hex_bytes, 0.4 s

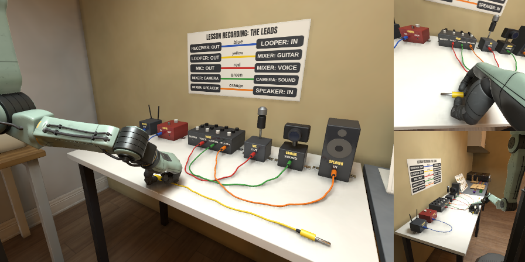R -131 377 639, -26 90 34, 81 0 59, 9, tips 22 35 128, 24 73 131, 8 53 90, -14 48 80. Base. Camera 375, 0 30 96, 100 1 0

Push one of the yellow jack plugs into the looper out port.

800800800800800800FC28088197FE80E7C6801800800800800800800800800800
